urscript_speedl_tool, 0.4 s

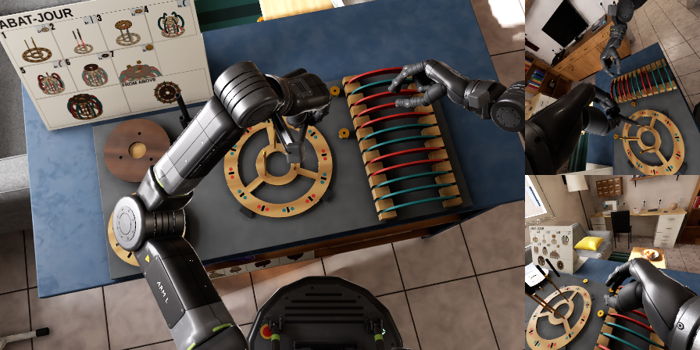R 269 929 425, -69 71 -10, -24 -10 97, 14, tips 15 32 124, 24 61 126, 6 61 125, -10 40 66, -21 39 60. L 69 832 332, 0 100 0, -85 0 -52, 5, tips 16 -37 124, 24 -57 125, 7 -57 125, -10 -43 56, -22 -42 51. Base. Camera 1165, -1 96 27, 100 1 0

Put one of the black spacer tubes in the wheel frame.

speedl(in_tool([0.000, 0.000, 0.000, 0.00, 0.00, 0.00]), a=5) # right
rq_move(218) # right
set_thumb([0.000, 0.000, 0.000]) # right
set_index([0.000, 0.000, 0.000]) # right
set_middle([0.000, 0.000, 0.000]) # right
set_ring([0.000, 0.000, 0.000]) # right
set_little([0.000, 0.000, 0.000]) # right
speedl(in_tool([-0.001, -0.001, 0.019, 0.00, 0.00, 0.00]), a=5) # left
rq_move(255) # left
set_thumb([0.000, 0.000, 0.000]) # left
set_index([0.000, 0.000, 0.000]) # left
set_middle([0.000, 0.000, 0.000]) # left
set_ring([0.000, 0.000, 0.000]) # left
set_little([0.000, 0.000, 0.000]) # left
set_base([0.000, 0.000, 0.000])
